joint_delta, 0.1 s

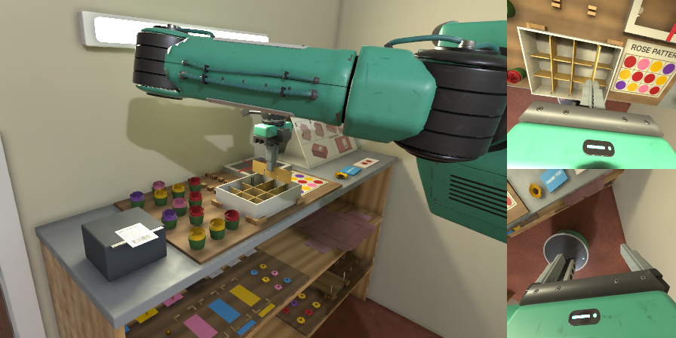R joints 144 80 -126 124 -73 100 -137, 412 -406 1074, 0 0 -100, 0 -100 0, 110. L joints 95 35 -102 106 -88 80 -96, 551 122 907, -1 -1 -100, 23 -97 1, 1. Torso joints 592. Base. Camera -106 654 1195, 77 -55 -33, -57 -82 4

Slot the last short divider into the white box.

L499500499501499499501499 B500500500
